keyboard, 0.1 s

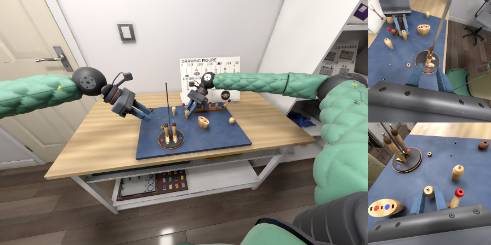R 23 423 587, -55 71 -44, -63 0 78, 23. L -148 309 411, 70 71 11, 16 0 -99, 35. Camera 486, 0 65 76, 100 0 0

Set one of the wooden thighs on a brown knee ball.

R> d1 r7 x23
